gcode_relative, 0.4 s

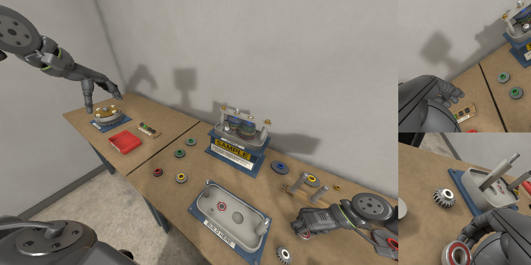R 407 -239 25, 0 0 -100, -27 96 0, 33, tips 13 15 104, 20 61 105, 5 61 105, -8 34 52, -17 33 47. L 364 437 395, 0 0 -100, -100 0 0, 81, tips 13 10 103, 18 -89 104, 3 -90 105, -11 -90 102, -24 -88 86. Base. Camera 132 34 572, 73 31 -62, 39 -92 0

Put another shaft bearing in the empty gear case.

T1 G91 G1 X5.2 Y85.4 Z36.9 A0.0 B0.0 C0.0 S18.7
T1 M100 (ring) 0.1 -0.2 -2.1
T1 M100 (little) -0.5 0.0 -2.0
